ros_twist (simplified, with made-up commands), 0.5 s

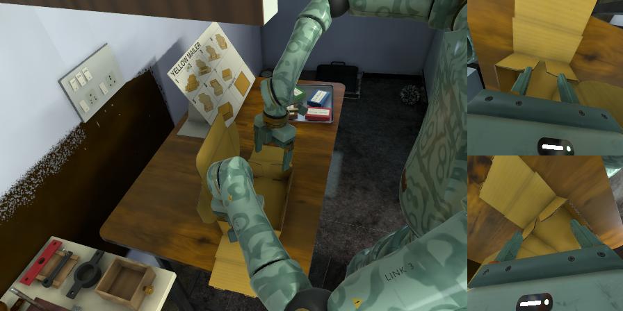R 476 -69 104, 9 10 -99, -87 49 -3, 96. L 493 147 78, 3 -15 -99, 100 6 2, 51. Base. Camera 295 527 730, 32 -64 -70, -93 -33 -13

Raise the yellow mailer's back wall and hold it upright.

right_twist: {linear: {x: 0.004, y: 0.002, z: -0.006}, angular: {x: 0.01, y: 0.03, z: 0.66}}
right_gripper: {position: 0.106}
left_twist: {linear: {x: 0.000, y: 0.000, z: 0.000}, angular: {x: 0.00, y: 0.00, z: 0.00}}
left_gripper: {position: 0.054}
cmd_vel: {linear: {x: 0.000, y: 0.000}, angular: {z: 0.000}}
